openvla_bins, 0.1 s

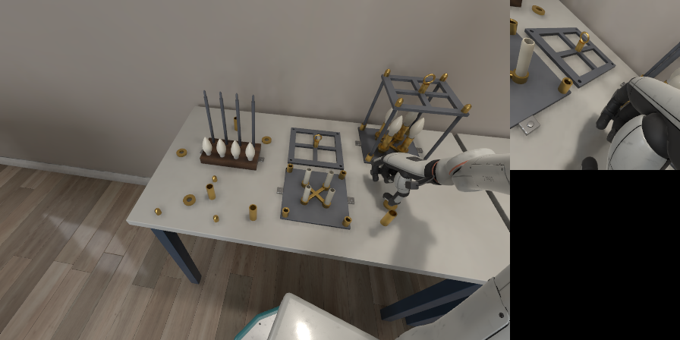R 425 64 782, -6 63 77, -17 -77 62, 30, tips 23 31 156, 23 102 158, 9 62 106, -14 57 94, -31 55 84. Base. Head 27 49. Camera 1488, 0 -65 -76

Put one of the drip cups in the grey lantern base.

128 128 128 128 127 127 57 128 128 128 128 128 128 128 128 128 128 128 128 128 128 128 128 128 128 128 128
